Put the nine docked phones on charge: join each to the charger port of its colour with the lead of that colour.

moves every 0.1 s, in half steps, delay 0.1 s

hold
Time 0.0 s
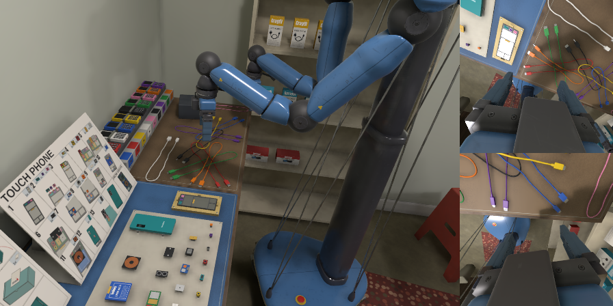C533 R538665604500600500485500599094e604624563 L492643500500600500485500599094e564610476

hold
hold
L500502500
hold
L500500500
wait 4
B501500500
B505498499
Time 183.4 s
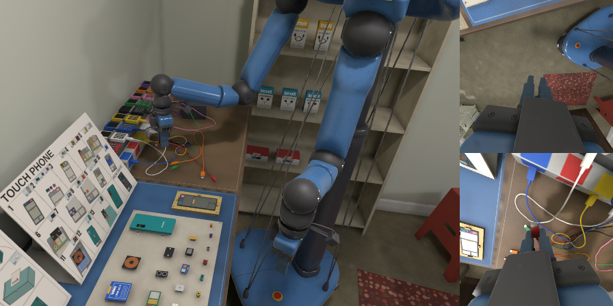C533 R451671520500600500467500594014e522627552 L547669387500600500549500587013e583635454

R445510506500554502500
R464518504500536502500
R483518502500518502500
R494518501
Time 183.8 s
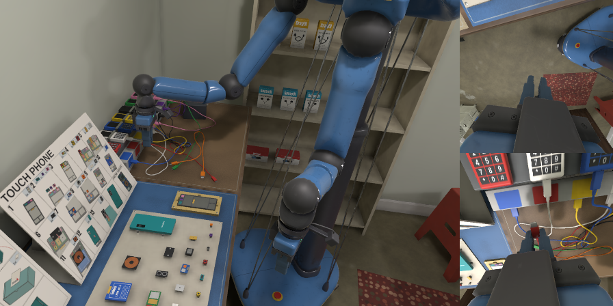C533 R438673521500600500509500600015e512621550 L547669387500600500549500587013e583635454

R494534501
R491550504
R489550514
R487538522
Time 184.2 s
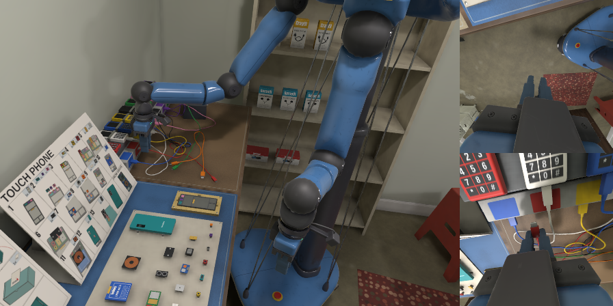C533 R436681522500600500511500599015e511621550 L547669387500600500549500587013e583635454

R494522527
R502508529
R503500521
R502498511
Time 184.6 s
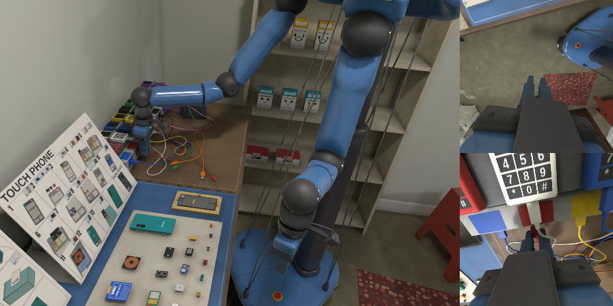C533 R434687527500600500511500599015e510621553 L547669387500600500549500587013e583635454

hold
hold
hold
hold
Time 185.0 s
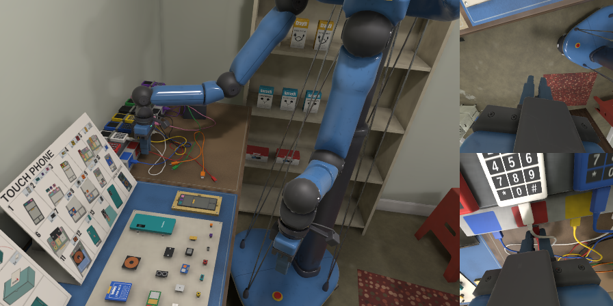C533 R434687529500600500511500599015e511621553 L547669387500600500549500587013e583635454

R498498502
R493498503
R489500502
R487500501
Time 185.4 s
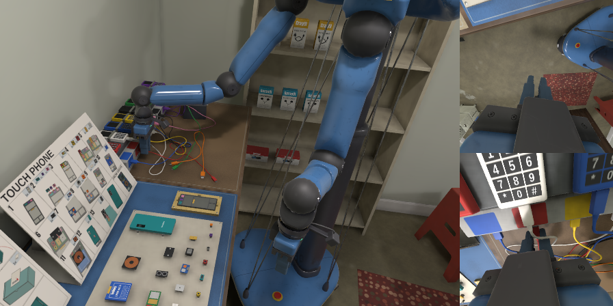C533 R434687529500600500511500599015e510621553 L547669387500600500549500587013e583635454

R483500502
R479500503
R475500502501500504500
R473500502
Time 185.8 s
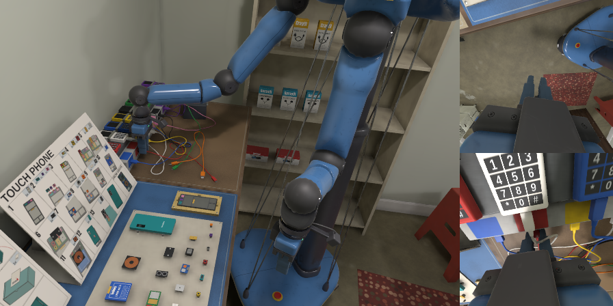C533 R432687529501600500511500599015e507619553 L548669387500600500549500587013e583635454

R472500504501500506500
R472500504
hold
R483500502499500504500
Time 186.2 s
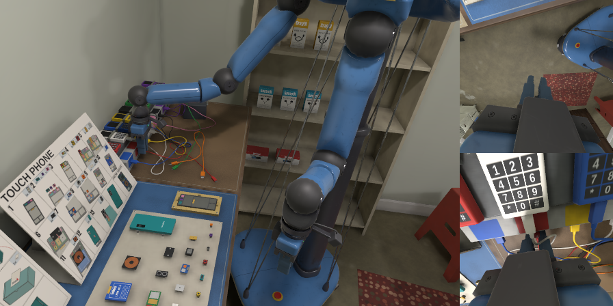C533 R431687529500600500511500599014e506618552 L548669387500600500549500587013e583635454

R494500501500500502500
R498500500
R502500500
hold
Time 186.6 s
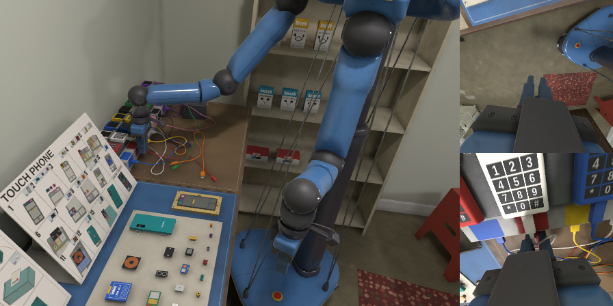C533 R431687529500600500511500599014e507619553 L547669387500600500549500587013e583635454

hold
hold
hold
R502500500
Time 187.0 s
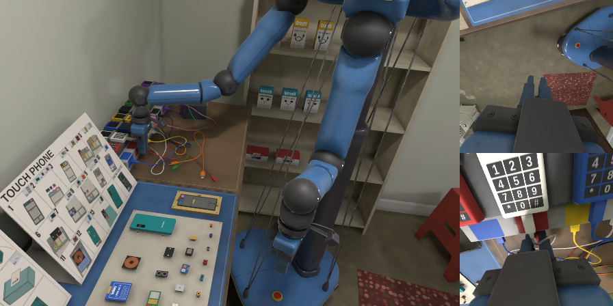C533 R431687529500600500511500599014e508619553 L547669387500600500549500587013e583635454

R504500501
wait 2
R506500501
R508500502
hold
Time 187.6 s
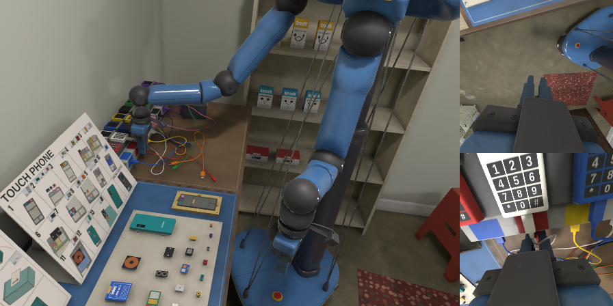C533 R431687529499600500511500599014e508620553 L547669387500600500549500587013e583635454

hold
R508500500500500498510
hold
hold
hold
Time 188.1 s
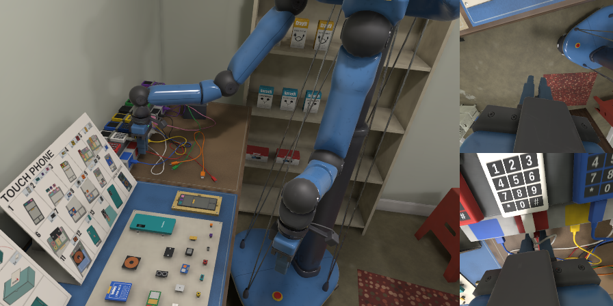C533 R432687529499600500511500599023e508620553 L547669387500600500549500587013e583635454

R502498500
hold
R508494500
R525486498
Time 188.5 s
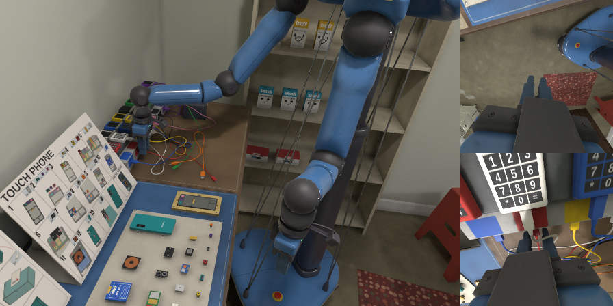C533 R433687529500600500511500599024e509620553 L547669387500600500549500587013e583635454

R540464495
R546436494
R554430488500482500500
R569448475500450498500
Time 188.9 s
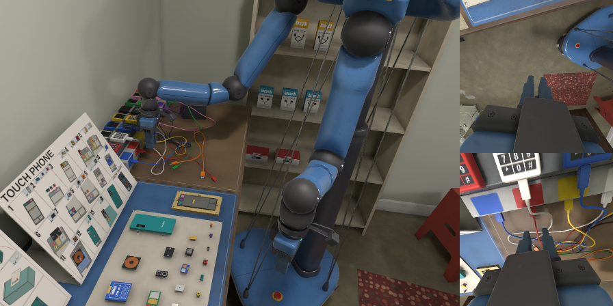C533 R441677528499600500509500600024e516624554 L547669387500600500549500587013e583635454

R582470463500424498500
R594488458500410498500
R600498455500404500500
R603500454500404500500
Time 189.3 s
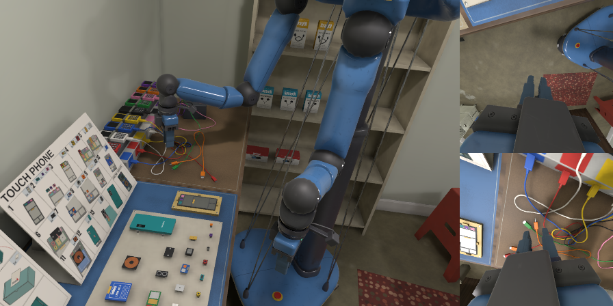C533 R460671520500600500452500588024e528630554 L547669387500600500549500587013e583635454

R598504455500406498500
R594514458500410498500
R582528463500420500500
R564542471500438500500
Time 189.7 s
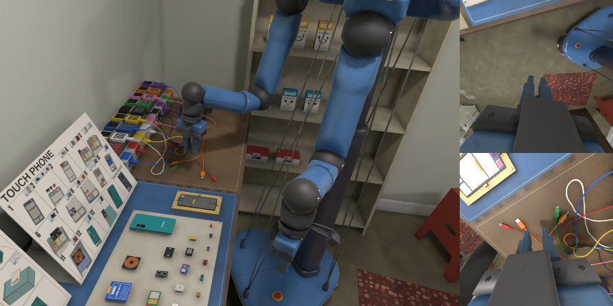C533 R482673510499600500406499535024e542634557 L547669387500600500549500587013e583635454

R543542481500458498500
R525530487498474498500
R514516493498486500500
R507508497
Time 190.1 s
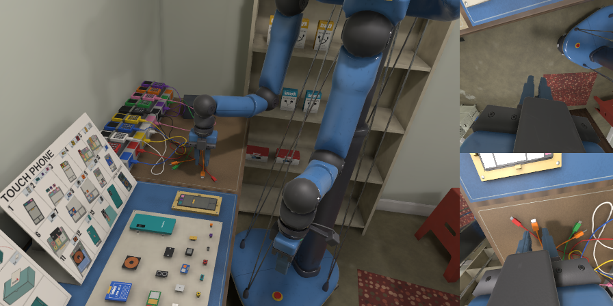C533 R490681506500600500400500507024e548635559 L547669387500600500549500587013e583635454

R504504499
hold
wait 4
R498500500
hold
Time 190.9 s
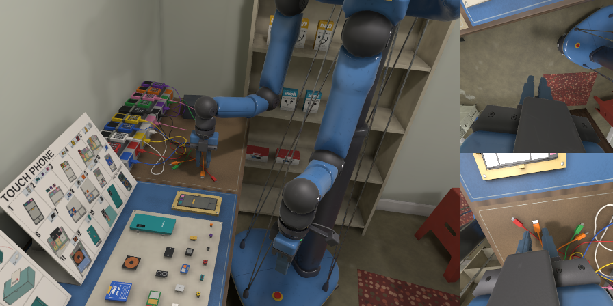C533 R491682506500600500400500506024e549635560 L547669387500600500549500587013e583635454

hold
hold
R500514510502496502500
R502530519501494504500
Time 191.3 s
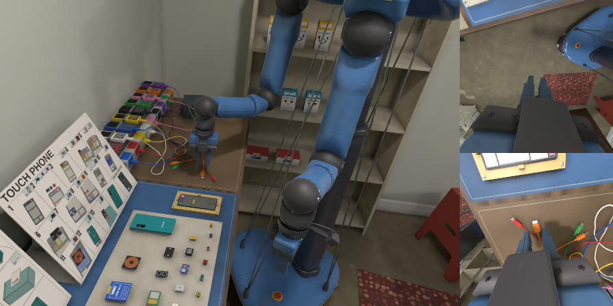C533 R491682506499600500400499505024e549635560 L547669387500600500549500587013e583635454

R502542519501496506500
R500546516499496506500
R502536511499496504500
R499520504
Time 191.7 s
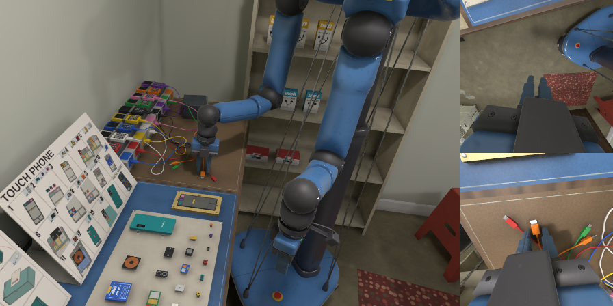C533 R491691510496600500400496501024e552636563 L547669387500600500549500587013e583635454

hold
R500502500
R500500500500502500475
hold
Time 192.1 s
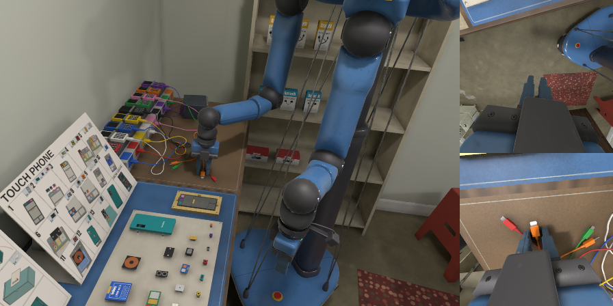C533 R491693510495600500400495501024e553636564 L547669387500600500549500587013e583635454

R500498500500500500500
hold
hold
hold
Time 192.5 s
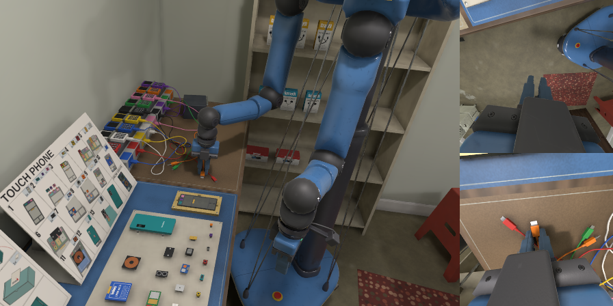C533 R491693510495600500400495502015e553636564 L547669387500600500549500587013e583635454

hold
hold
R500500500
R500488500
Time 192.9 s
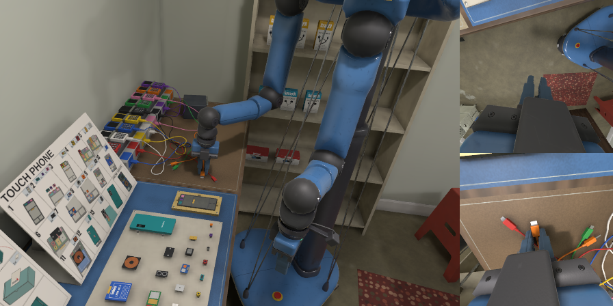C533 R491693510495600500400495502015e553636564 L547669387500600500549500587013e583635454

R499468504
R495446521500506498500
R489428547499516496500
R486424573499522494500
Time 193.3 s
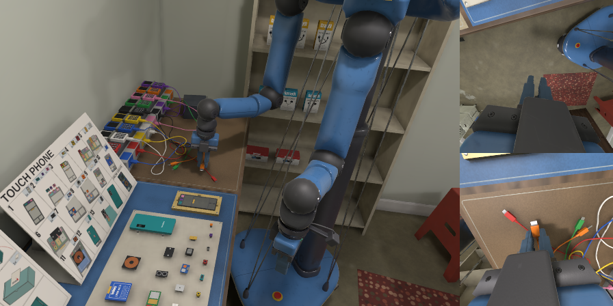C533 R490684513496600500400496505015e553636564 L547670387500600500549500587013e583635454

R481430594501528494500
R476450607501534496500
R471478617500536498500
R470494622502538498500
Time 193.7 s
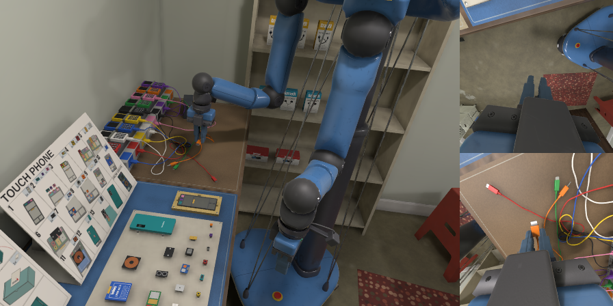C533 R485671535500600499404500528015e555636567 L547669387500600500549500587013e583635454

R470500624502538498500
R470502624502538500500
R470500624502538500500
R469500626502538500500
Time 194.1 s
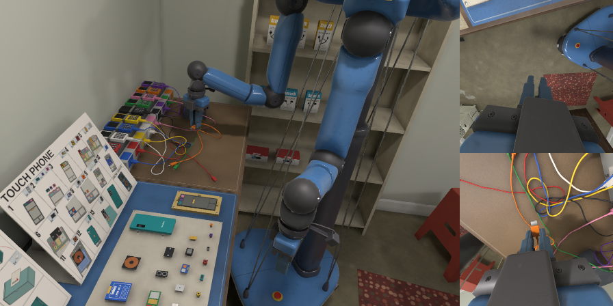C533 R479671562500600499416501554015e555636568 L547669387500600500549500587013e583635454

R469502626504540501500
R468502624504538501500
R468500624502538498500
R469500626502538498500
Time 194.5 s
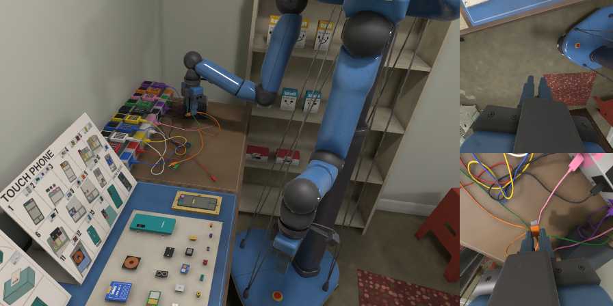C533 R472671589500600499435500576015e548635570 L547669387500600500549500587013e583635454

R469500626502538500500
R470500624502538500500
R469500626502540500500
R467500626502540500500
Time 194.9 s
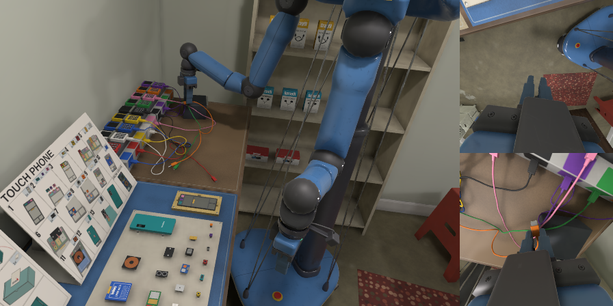C533 R466671617500600499460501592014e536632579 L547669387500600500549500587013e583635454

R468500624502538500500
R470500624502538500500
R469500626502538500500
R471502617502536502500
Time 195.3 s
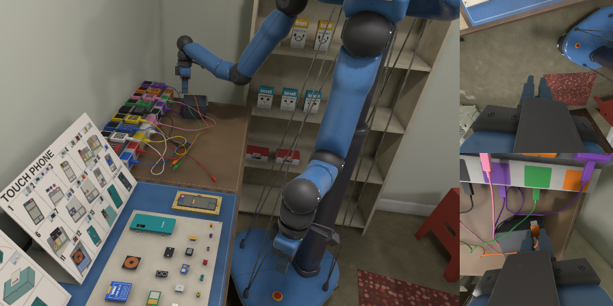C533 R459671644500600499489501599014e523625594 L547669387500600500549500587013e583635454

R475504601502532502500
R481510576501524504500
R486514542503512507500
R492524519503506507500
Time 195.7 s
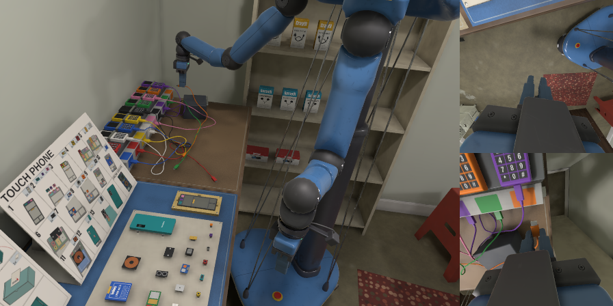C533 R454673664498600499510501600014e514614609 L547669387500600500549500587013e583635454

R492534506503502507500
R488544499501500506500
R481554494
R481544485
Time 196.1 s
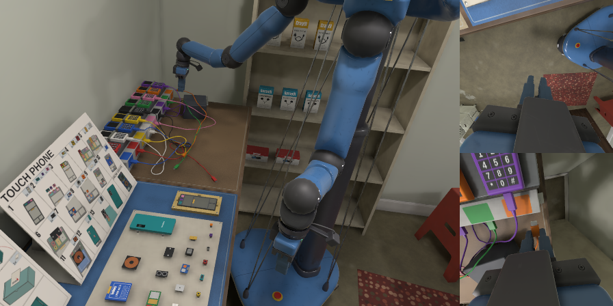C533 R452681665494600500511500599014e514613610 L547669387500600500549500587013e583635454

R487522475
R494506474
R498500481
hold
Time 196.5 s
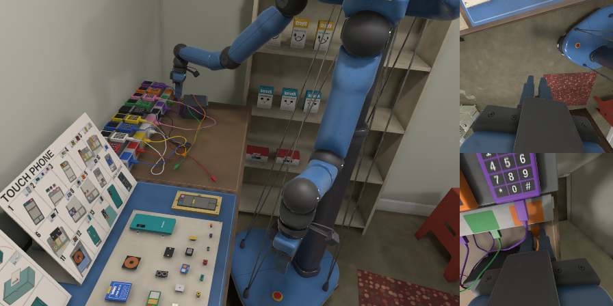C533 R449686660494600501511500599014e512613608 L547669387500600500549500587013e583635454

R500498498
hold
hold
hold
